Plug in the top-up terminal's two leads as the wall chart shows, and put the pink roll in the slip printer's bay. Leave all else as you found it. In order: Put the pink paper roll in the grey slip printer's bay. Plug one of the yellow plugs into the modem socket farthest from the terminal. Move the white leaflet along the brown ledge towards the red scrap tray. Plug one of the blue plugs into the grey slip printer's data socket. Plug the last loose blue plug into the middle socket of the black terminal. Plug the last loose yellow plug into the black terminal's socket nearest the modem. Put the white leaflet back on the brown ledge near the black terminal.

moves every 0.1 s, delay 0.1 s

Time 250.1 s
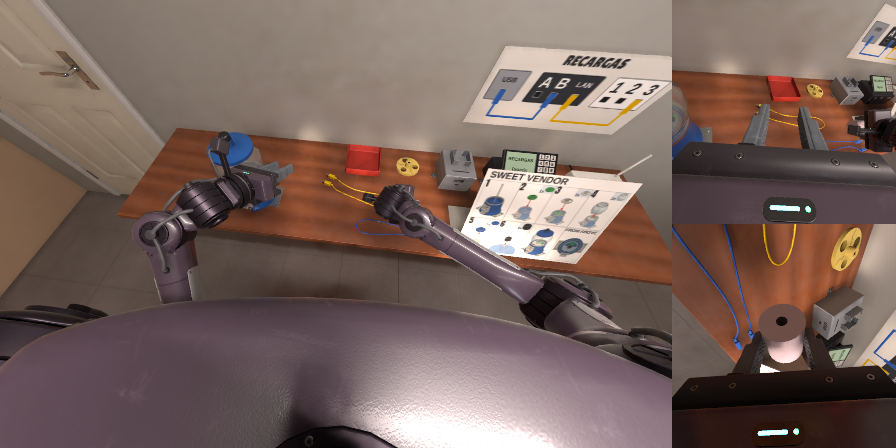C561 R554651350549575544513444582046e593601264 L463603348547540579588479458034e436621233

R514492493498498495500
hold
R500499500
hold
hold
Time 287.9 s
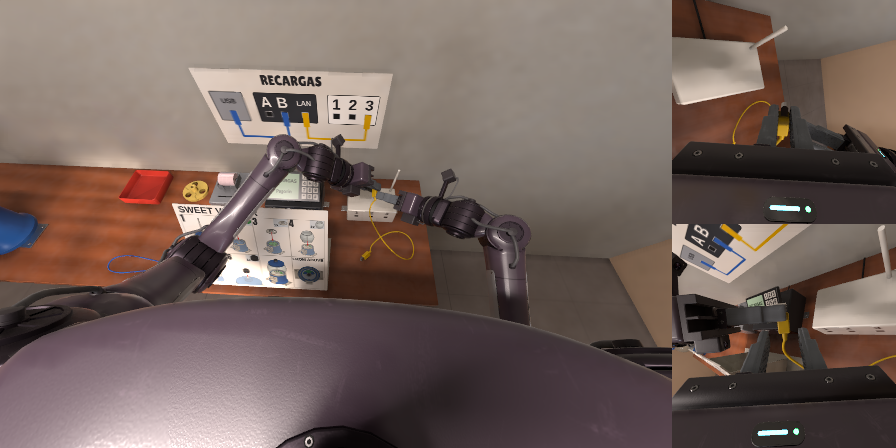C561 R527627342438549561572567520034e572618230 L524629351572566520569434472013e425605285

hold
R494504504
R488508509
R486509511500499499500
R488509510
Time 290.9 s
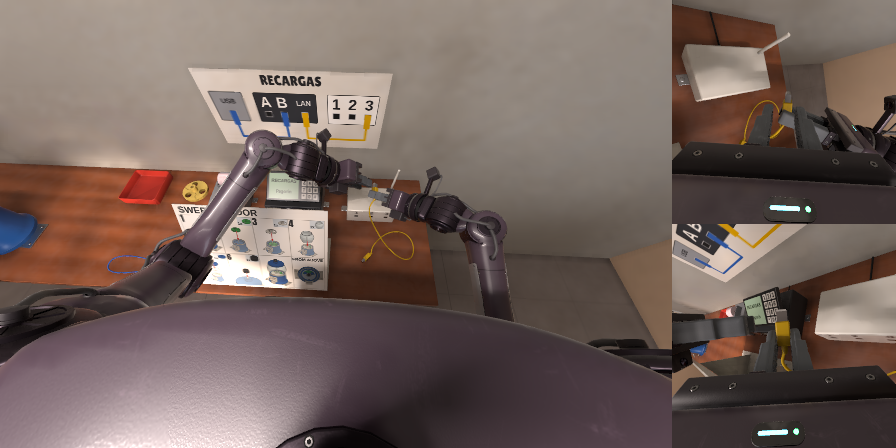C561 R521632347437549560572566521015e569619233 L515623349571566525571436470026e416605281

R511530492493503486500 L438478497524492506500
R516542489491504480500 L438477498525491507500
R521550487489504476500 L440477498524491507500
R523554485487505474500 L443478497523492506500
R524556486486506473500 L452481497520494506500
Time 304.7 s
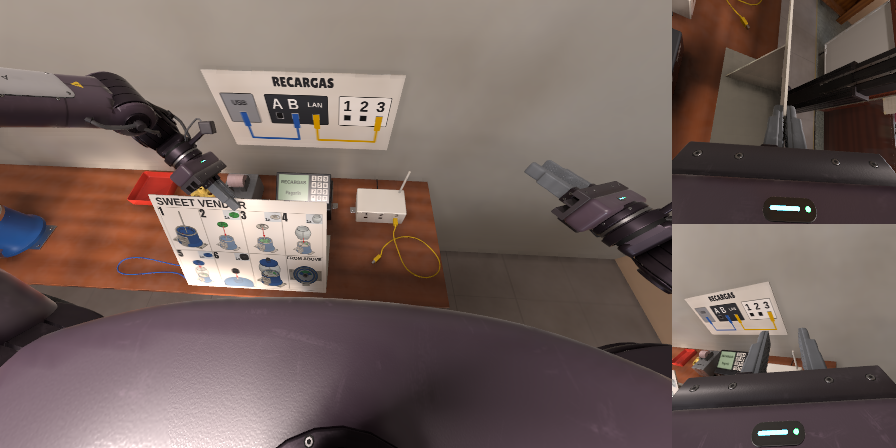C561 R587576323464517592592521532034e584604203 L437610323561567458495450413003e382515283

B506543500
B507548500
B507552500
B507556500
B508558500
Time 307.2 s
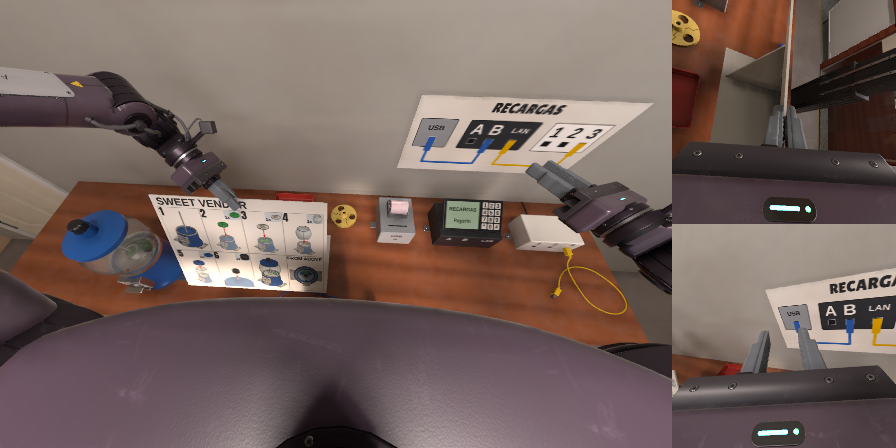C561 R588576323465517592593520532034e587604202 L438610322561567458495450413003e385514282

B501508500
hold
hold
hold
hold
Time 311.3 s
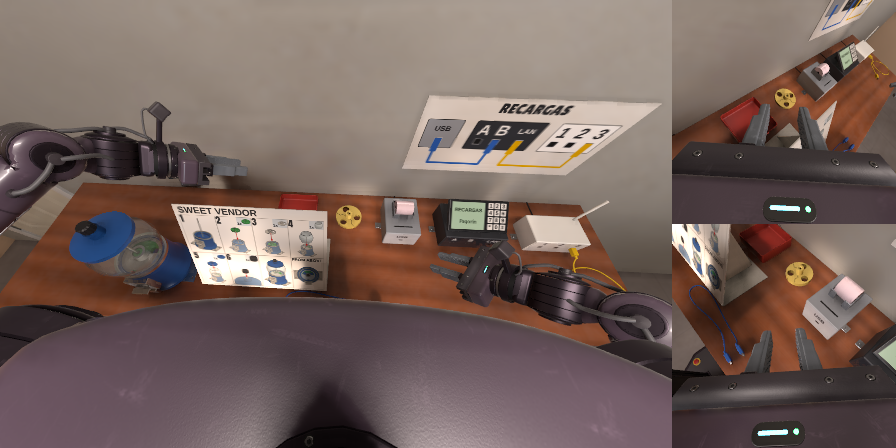C561 R554631294449572547561492578028e590591188 L440598344570555545565475429034e367566241

R472550470490484483500 L505507509510476496500
R473550470490484483500 L503508506508480497500
R473549470490485484500 L502508504506486498500
R474546471490485484500e492524521 L501505502503492499500
R476541474491486485500e485526519
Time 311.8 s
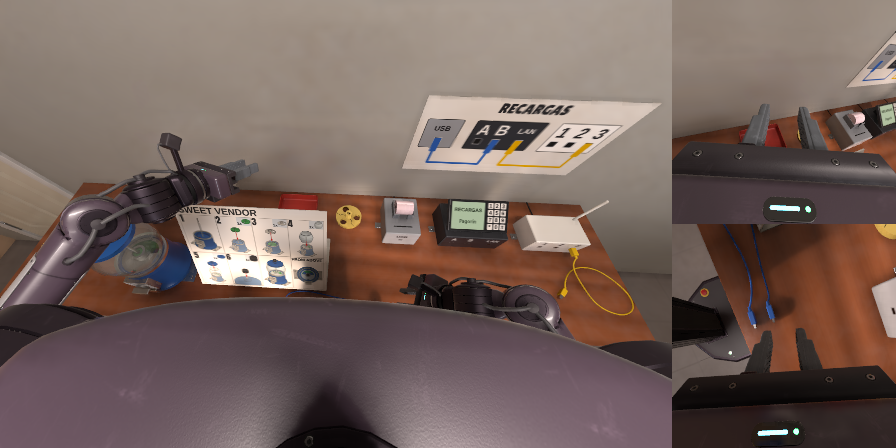C561 R539657279464591521534492594028e594595197 L442602348550541576587479455034e377585227

R481533479493489489500
R487524484495492492500
R493512491
R498503496499499499500 L502499498
hold
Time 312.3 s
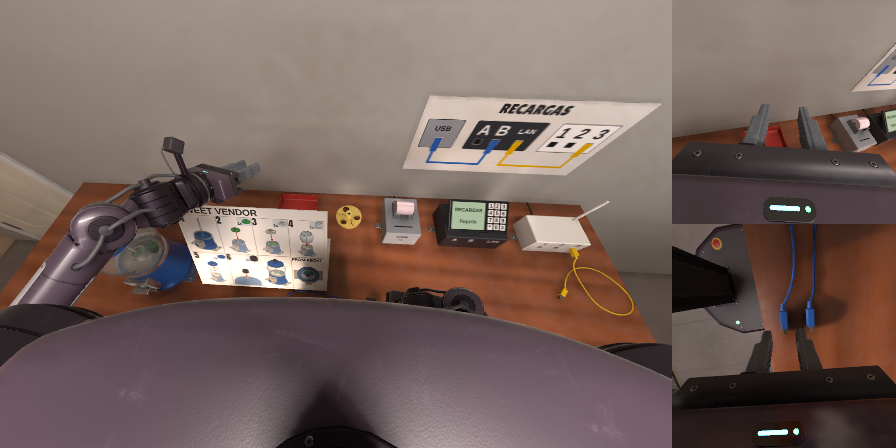C561 R529676268483598502513500599028e589603204 L442603349546540579589480459034e378586226

hold
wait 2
R501500499
L501500499
hold
R501500499
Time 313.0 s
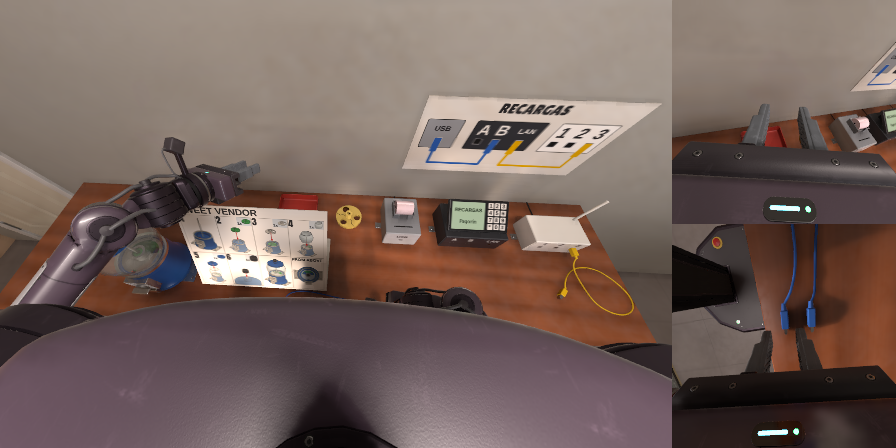C561 R529676268483598502513500599028e588604204 L443603349546540579589480458034e378586226

hold
hold
R501513500
R501526500501499500500
R502529500
R502525500
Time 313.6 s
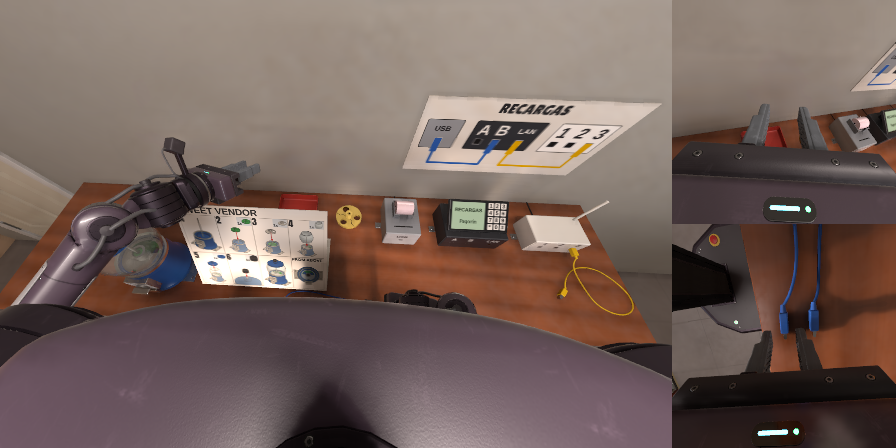C561 R529683268483599502512500599028e591603206 L443603349546540579589480458034e378586226

R501514500
hold
hold
R501500499500500500472
R501500499
hold
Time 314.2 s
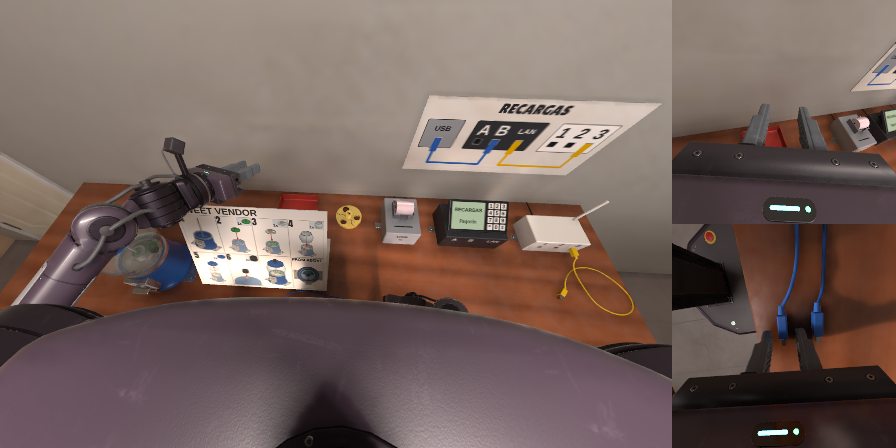C561 R529688268483598502512500599028e593602208 L443603349546540579589480458034e378586226

hold
hold
hold
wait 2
R500488499
R500474500501499501500
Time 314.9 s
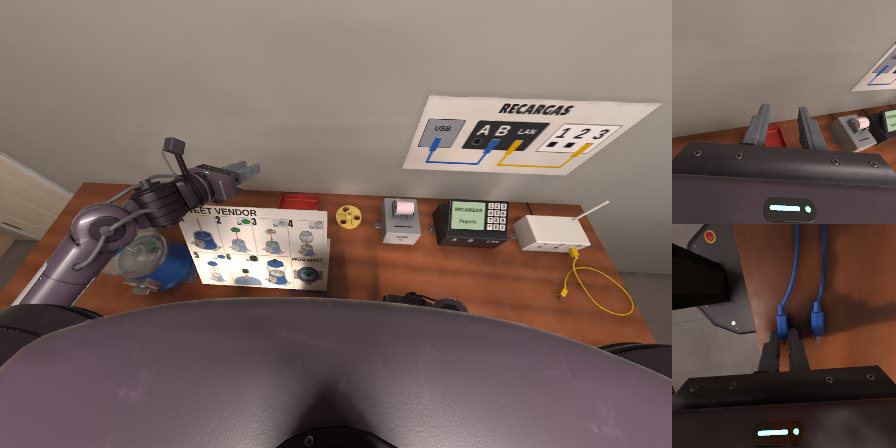C561 R529688268483599502512500599010e593602208 L442603349546540579589480458034e378586226

R499463506504495504500
R497457515508489507500e502499500
R496458524512483510500e509496505
R495461531516479512500
R495461534520478512500
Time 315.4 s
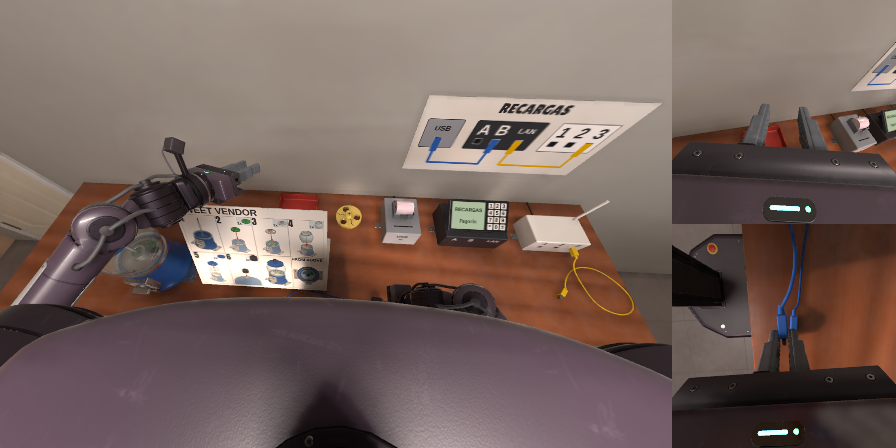C561 R528669275472595510497488599010e595600207 L443603349546540579589480458034e378586226

R495460535522478511500
R494458535523478509500
R494458535523479507500e509496512 L502499498500500499500
R495458536524479505500e507500515 L512499495500501498500
R496457536524479503500e508500520 L524498492499502497500
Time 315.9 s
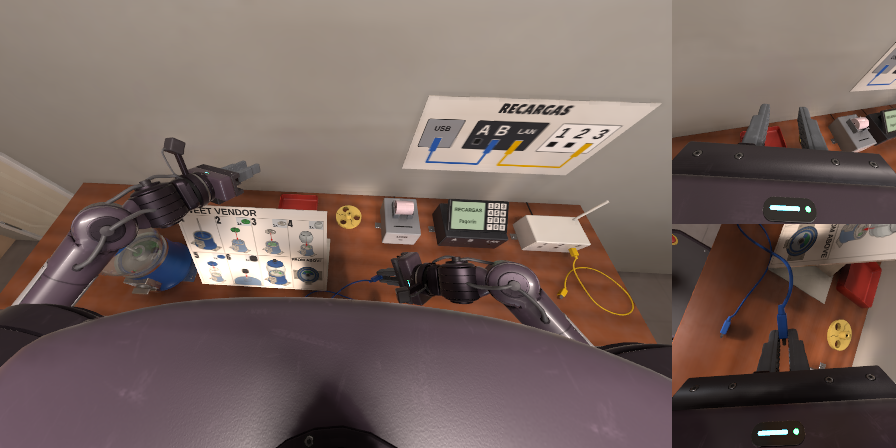C561 R525649292449582528466451580010e604595213 L443603349546540579589480458034e378586226

R496457535524479500500e508501527 L537497489499502495500
R496458535524479498500 L547497486498502493500
R497459534524479496500 L554497483498503493500
R497459533523479494500 L558496482498504492500
R497460532521478492500 L559497482498504492500
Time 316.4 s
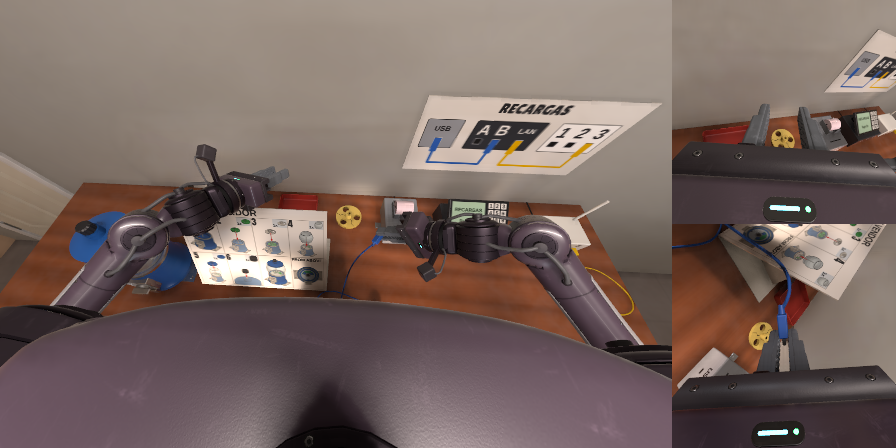C561 R522623315434565538440424525010e608595229 L464602342554537576584469456034e381593231

R497461531520478490500 L559497481498503492500
R498464528518479489500e505480554 L559496481498503491500
R498468525515480489500e509469550 L558496481498504491500
R499475519511484490500e506469540 L555497482498504492500
R500481513508489492500e502478528 L550497483498503493500
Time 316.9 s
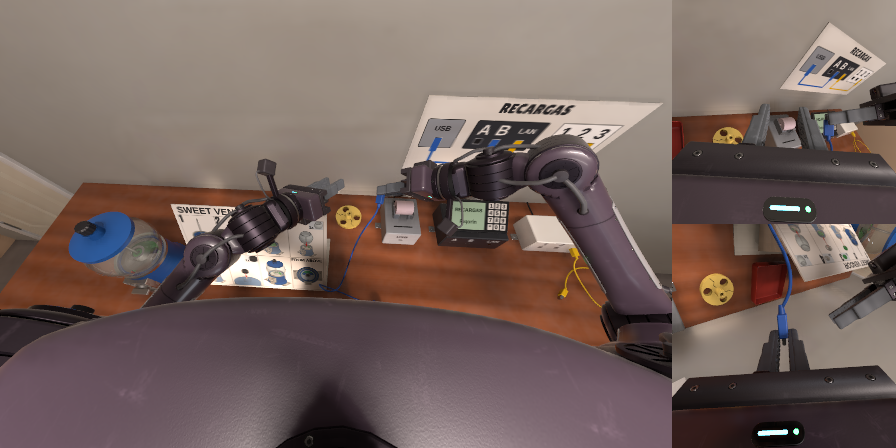C561 R520603331431565532427438471010e611586257 L497600333564530571575454452034e400610235

R500489506505494496500e500489515 L539497486498503495500
R499496501e499497505 L528498489499502496500
L514499494
hold
L498499499
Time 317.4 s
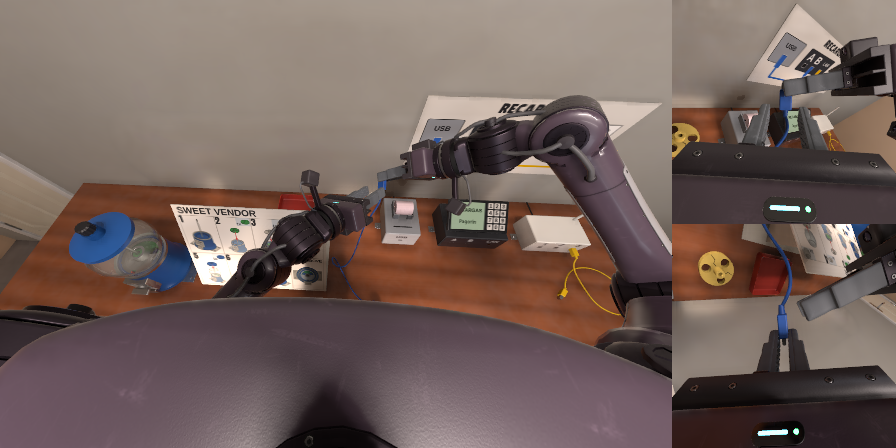C561 R520598335433568530427446458010e611580264 L516599327569527567568446451034e414617234

hold
hold
hold
L498500499
hold
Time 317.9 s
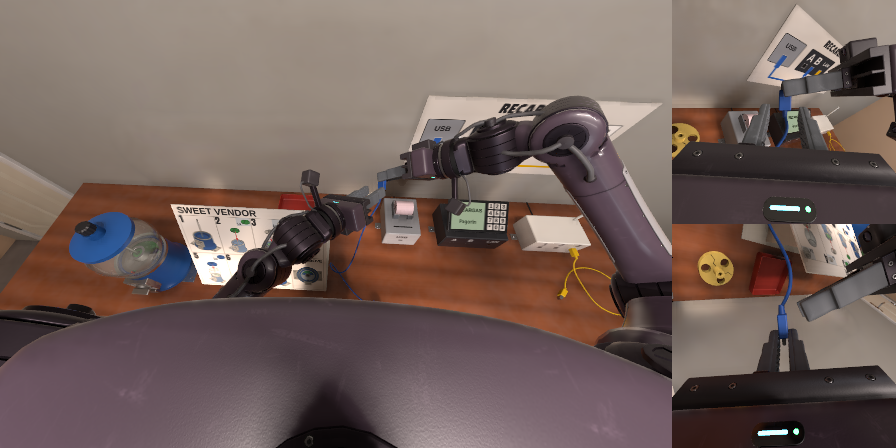C561 R520598335433568530427446459010e612580264 L517599327569526567568446451034e414617234

R498499499
hold
hold
hold
B499499500
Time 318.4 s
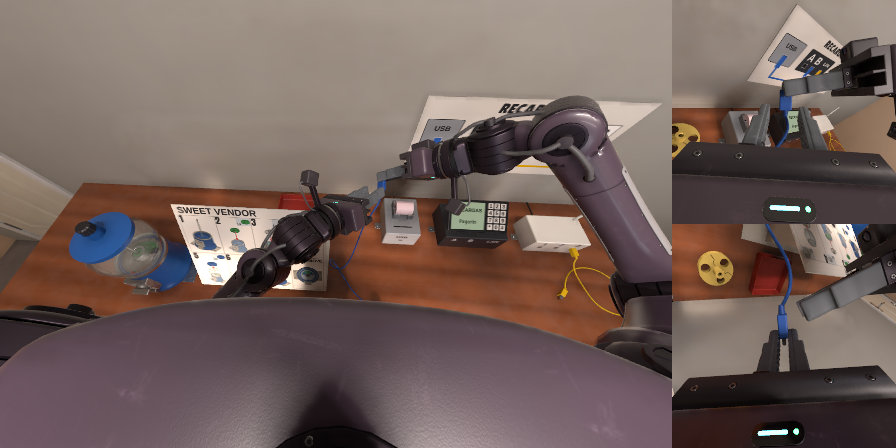C561 R520598335433568530427446459010e612580264 L516599327569526567568446451034e414617234

B496493500
B491483500
B486472500
L505499496500500500500 B481462500
B477454501
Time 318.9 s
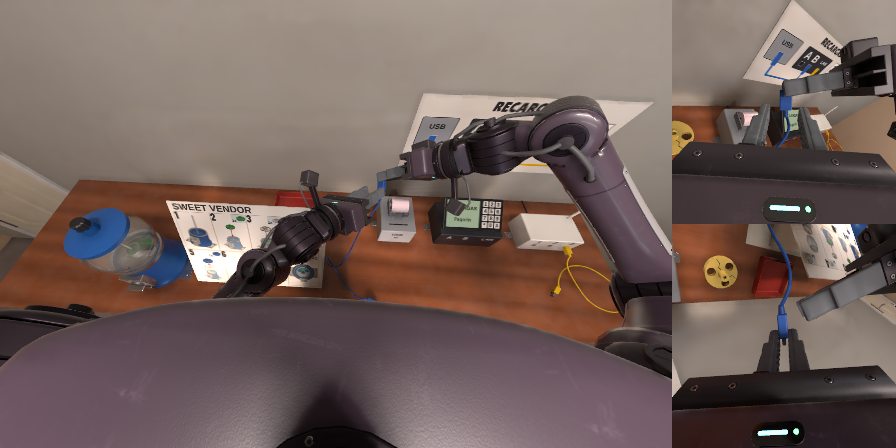C561 R521598335433568530427446459010e614580263 L517600326569526567568446451034e416616233

B474449501
B472446500
B471444500
B472446501
B474448501
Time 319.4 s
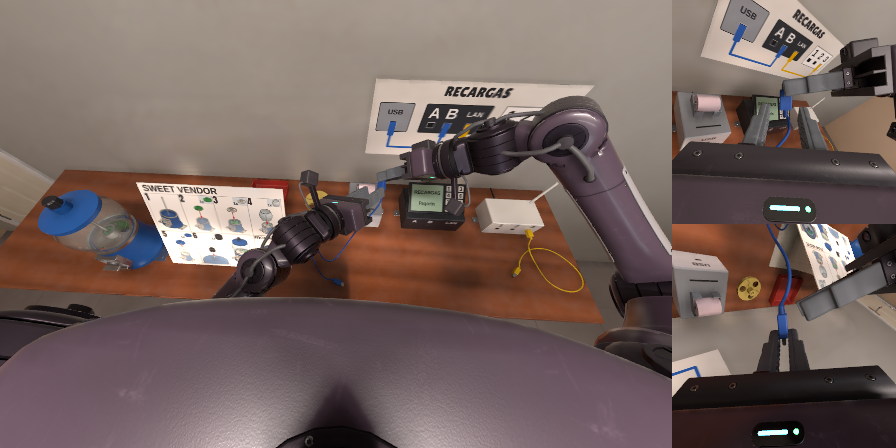C561 R520598335433568530427446459010e612580264 L516600327569526567568446451034e414617234

B476453500
B479460500
B484468500
B489478501
B494489501
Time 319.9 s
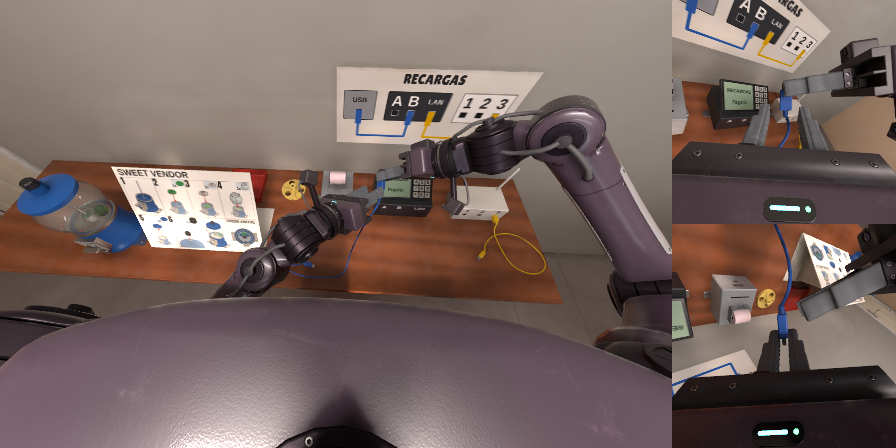C561 R519598336433567530427446458010e610580265 L515599328569526567568446451034e412617235

hold
hold
hold
hold
hold
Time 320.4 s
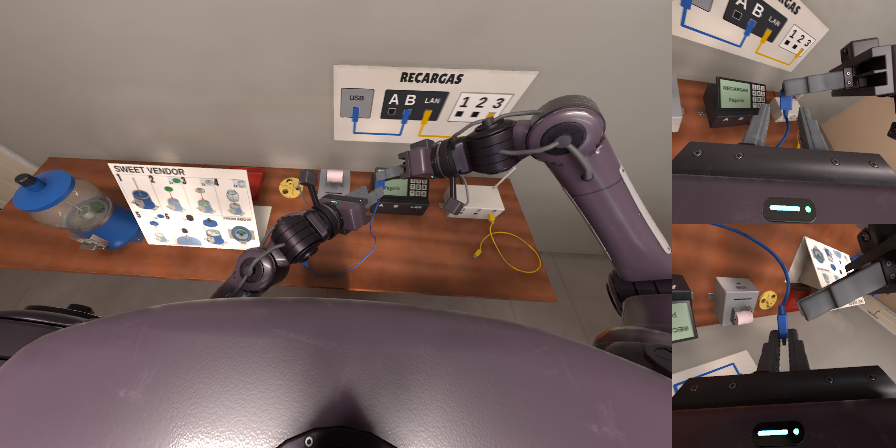C561 R520598335433568530427446459010e612580264 L516600327569526567568446451034e415616234

hold
hold
hold
hold
hold
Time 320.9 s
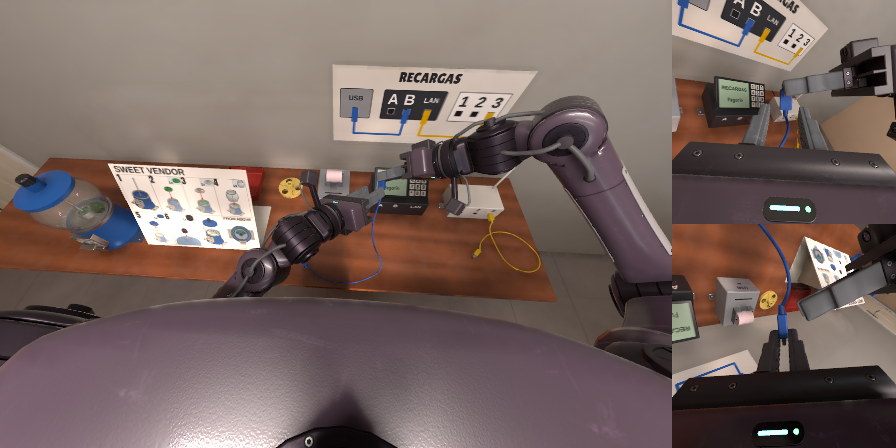C561 R520598335433568530427446459010e611580264 L516600327569526567568446451034e414617234

hold
hold
hold
hold
hold
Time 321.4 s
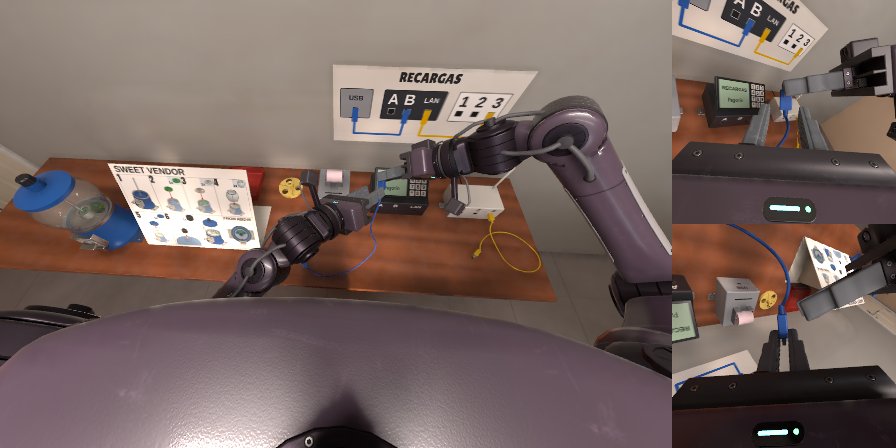C561 R520598335433568530427446459010e611580264 L516600327569526567568446451034e414617234

hold
hold
hold
hold
L506501504499500499500
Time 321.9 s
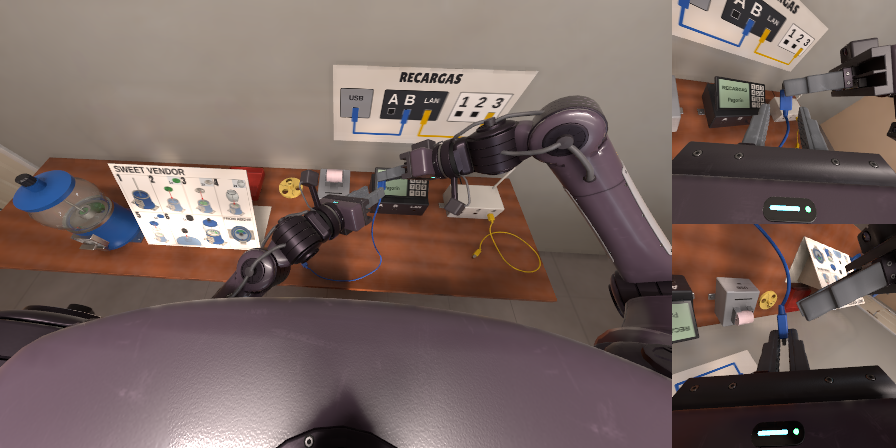C561 R520598335433568530427446459010e612580264 L516600327569526567568446451034e414617234

L512503509497499498500
L514504511496499498500
L513504510497499499500
L507502505
hold
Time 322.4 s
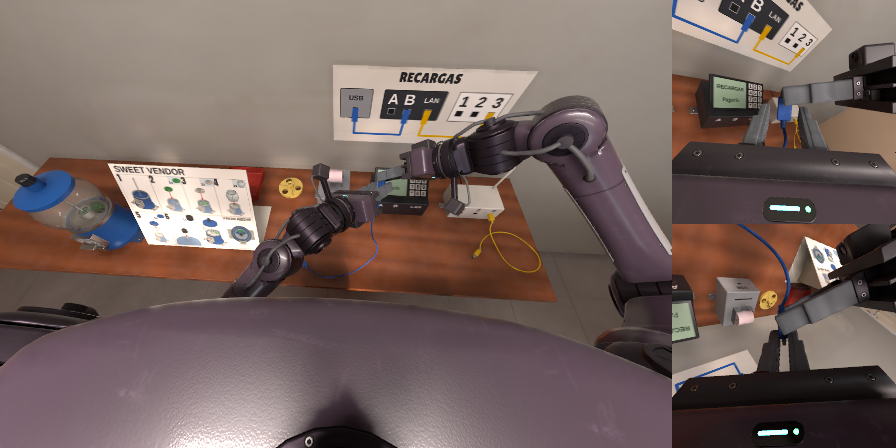C561 R520598335433568530427446459010e611580264 L522601332569528567568442455034e421619239

hold
L498499499500500500466
hold
hold
hold
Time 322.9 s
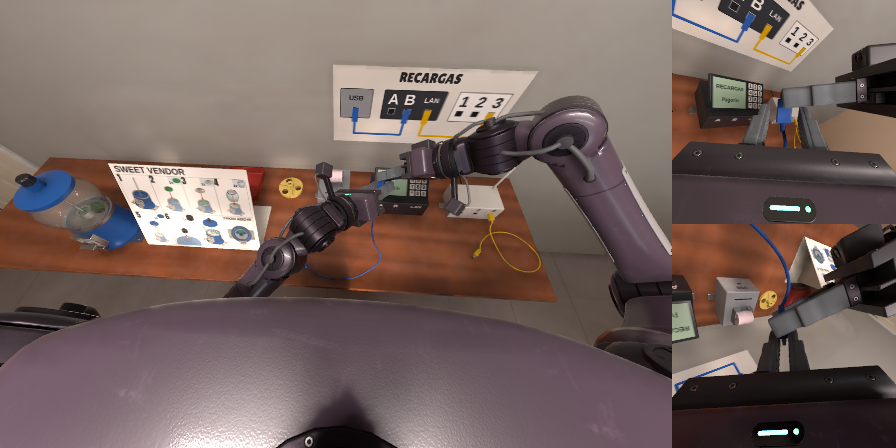C561 R520598335433568530427446459010e612580264 L523602332569528567568442455031e422619239

hold
hold
hold
hold
hold
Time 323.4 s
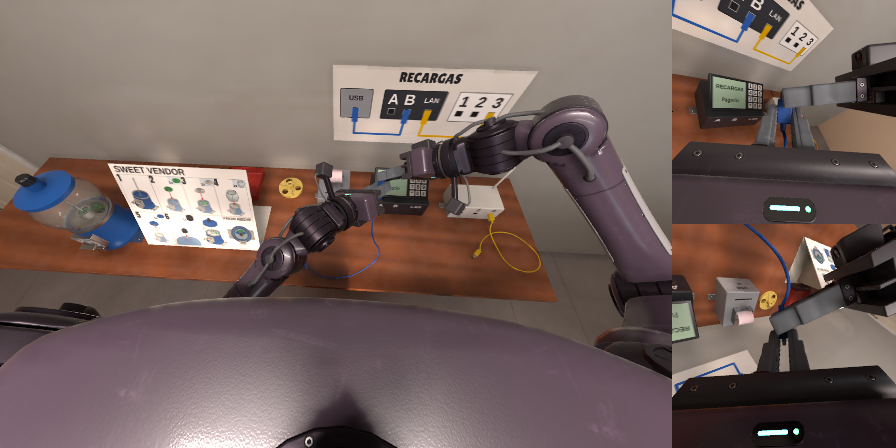C561 R520598335433568530427446458010e611580264 L523602332569528567568442455016e422619239

hold
R499499499500500500516
hold
hold
hold
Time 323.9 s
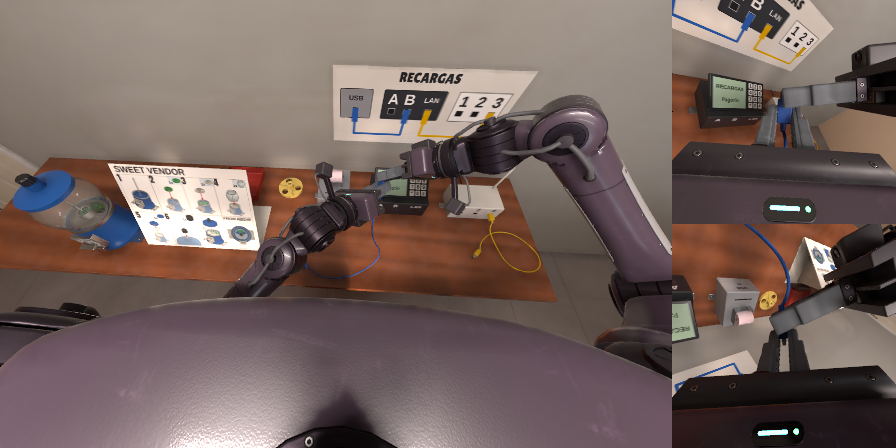C561 R520598335433568530427446459010e611580264 L523602332569528567568442455016e422619239

hold
hold
hold
R505494496e506492496
R513487492500501500508e514481490
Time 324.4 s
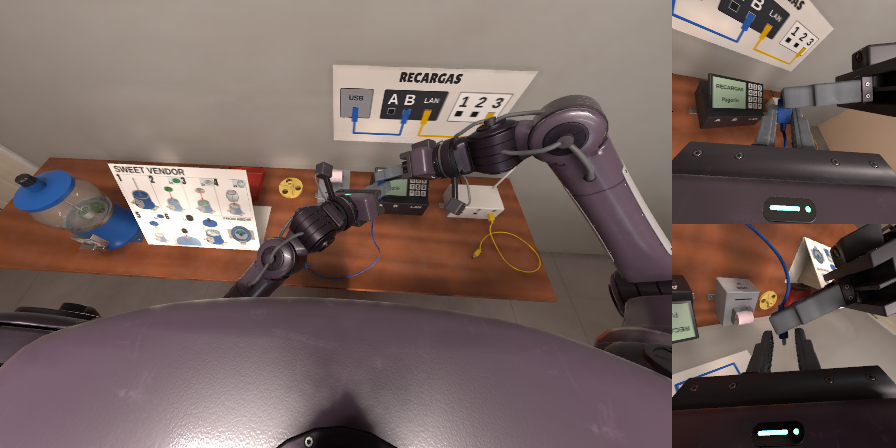C561 R520598335433568530427446459026e611580264 L523602332569528567568442455016e422619239

R516492493497507503500e515483482
R516507496492515506500
R512522500488521509500 L496508501498499502500
R509532504487525511500 L491521505495498506500
R506537505486526511500 L485535509492497510500
